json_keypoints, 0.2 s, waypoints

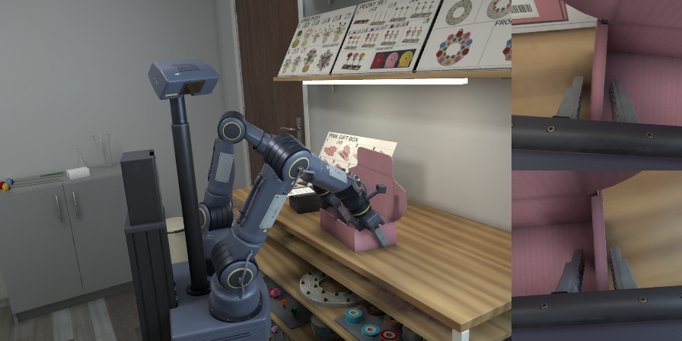R 534 -125 24, 50 4 -86, 7 -100 0, 30. L 520 107 26, 52 3 -85, 5 -100 0, 30. Base. Camera -84 -1265 579, 20 95 -24, 97 -23 -8
{"right": {"points": [474.3, -129.9, 128.0, 532.8, -100.5, 24.5, 536.2, -150.0, 24.2]}, "left": {"points": [457.4, 104.2, 128.2, 521.4, 82.3, 26.0, 518.7, 132.7, 26.0]}, "base": [0.0, 0.0, 0.000]}

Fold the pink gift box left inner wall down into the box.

{"right": {"points": [474.0, -129.8, 139.3, 532.9, -100.3, 36.0, 536.4, -149.8, 35.8]}, "left": {"points": [456.9, 103.7, 138.5, 521.6, 82.4, 36.6, 518.8, 132.8, 36.7]}, "base": [0.0, 0.2, 0.001]}
